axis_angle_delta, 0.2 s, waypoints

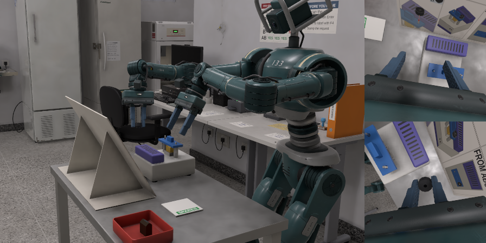R 602 -66 162, 5 32 -95, 100 6 7, 26. L 497 98 180, 49 12 -86, 24 -97 1, 80. Base. Camera 820 1393 503, -25 -94 -22, -97 25 1

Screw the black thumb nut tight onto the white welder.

right position: -1.3 0.7 0.1; rotation: -0.30 -0.09 0.95 9.5; gripper: 1.8
left position: -0.1 5.3 0.6; rotation: -0.07 0.34 -0.94 3.2; gripper: 11.0
